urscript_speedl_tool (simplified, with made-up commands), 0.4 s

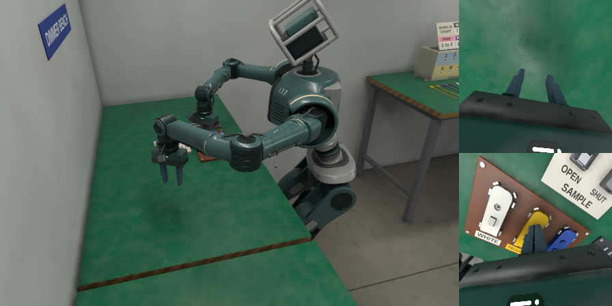R -121 716 1373, -1 100 1, -86 -1 50, 1. L -210 666 973, -1 100 0, -95 -1 31, 44. Base. Camera 1560, -1 50 87, 100 2 0

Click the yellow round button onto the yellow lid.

right: speedl(in_tool([-0.002, 0.002, -0.016, 0.00, 0.00, 0.00]), a=5)
right: rq_move(242)
left: speedl(in_tool([0.000, 0.000, 0.000, 0.00, 0.00, 0.00]), a=5)
left: rq_move(154)
set_base([0.000, 0.000, 0.000])
